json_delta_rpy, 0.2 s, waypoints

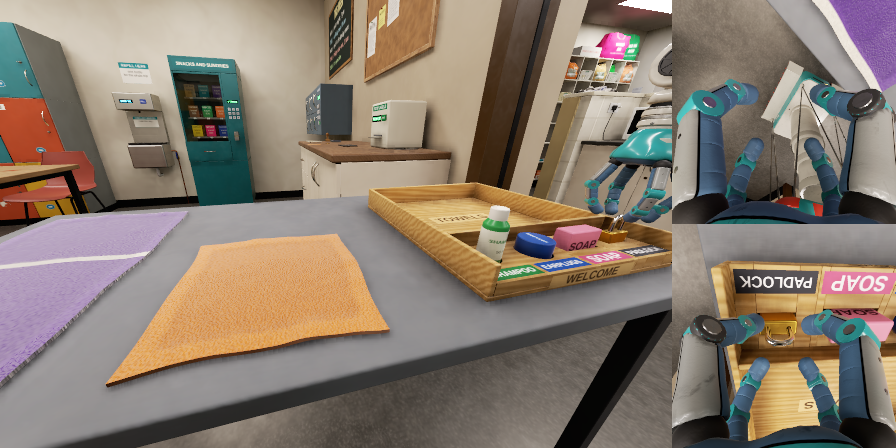R 230 -650 81, 2 12 -99, 86 50 8, 46, tips 0 -31 123, 29 0 123, 0 28 123, -28 0 123. L 366 321 170, 0 0 -100, 95 -31 0, 60, tips 0 37 123, 37 0 123, 0 -36 123, -37 0 123. Base. Camera 157 -48 205, 80 -48 -37, -52 -86 0

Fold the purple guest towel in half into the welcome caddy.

{"right": {"position": {"x": 1.8, "y": 1.8, "z": 20.8}, "rotation": {"roll": -4.1, "pitch": 1.0, "yaw": 5.5}, "grip": 0.40, "thumb": {"thumb_x": 0.0, "thumb_y": -0.3, "thumb_z": -0.4}, "index": {"index_x": 3.0, "index_y": 0.0, "index_z": 0.0}, "middle": {"middle_x": 0.0, "middle_y": 3.0, "middle_z": 0.0}, "ring": {"ring_x": -3.5, "ring_y": 0.0, "ring_z": -0.1}}, "left": {"position": {"x": 0.3, "y": -0.3, "z": -0.1}, "grip": 0.47, "thumb": {"thumb_x": 0.0, "thumb_y": 0.7, "thumb_z": 0.0}, "middle": {"middle_x": 0.0, "middle_y": 0.2, "middle_z": -0.1}, "ring": {"ring_x": 0.2, "ring_y": 0.0, "ring_z": -0.1}}}
